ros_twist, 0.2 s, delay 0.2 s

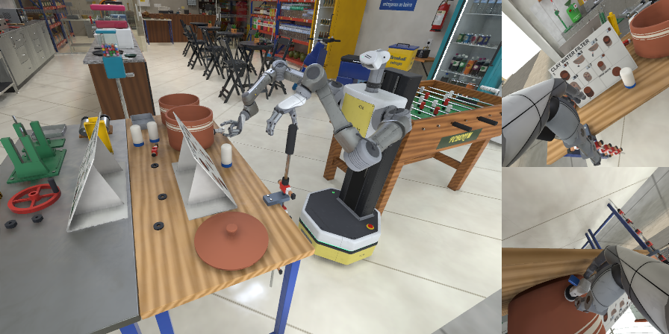R 761 -338 851, 100 2 1, -1 72 -69, 26, tips 14 21 134, 16 80 135, 7 47 80, -11 43 71. L 657 150 1055, 0 0 -100, -100 0 0, 104, tips 9 10 133, 25 -112 135, 6 -113 135, -11 -113 131. Base. Camera 1157 978 1481, -34 -77 -54, -92 38 4

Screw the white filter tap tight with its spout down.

right_twist: {linear: {x: 0.000, y: 0.000, z: 0.000}, angular: {x: 0.00, y: 0.00, z: 0.00}}
right_gripper: {position: 0.026}
right_thumb: {thumb_x: 0.000, thumb_y: 0.000, thumb_z: 0.000}
right_index: {index_x: 0.000, index_y: 0.000, index_z: 0.000}
right_middle: {middle_x: 0.000, middle_y: 0.000, middle_z: 0.000}
right_ring: {ring_x: 0.000, ring_y: 0.000, ring_z: 0.000}
left_twist: {linear: {x: 0.000, y: 0.000, z: 0.000}, angular: {x: 0.00, y: 0.00, z: 0.00}}
left_gripper: {position: 0.104}
left_thumb: {thumb_x: 0.000, thumb_y: 0.000, thumb_z: 0.000}
left_index: {index_x: 0.000, index_y: 0.000, index_z: 0.000}
left_middle: {middle_x: 0.000, middle_y: 0.000, middle_z: 0.000}
left_ring: {ring_x: 0.000, ring_y: 0.000, ring_z: 0.000}
cmd_vel: {linear: {x: 0.000, y: 0.000}, angular: {z: 0.00}}
